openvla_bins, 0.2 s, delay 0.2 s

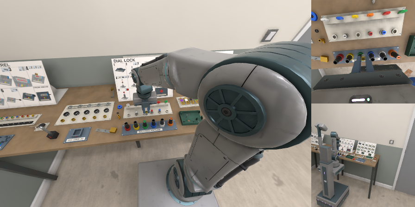R -52 41 578, 0 69 73, 99 -9 9, 13. Base. Head -7 46. Camera 562, 0 -69 -72

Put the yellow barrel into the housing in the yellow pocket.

113 136 122 128 128 128 0 128 128 128 128 128
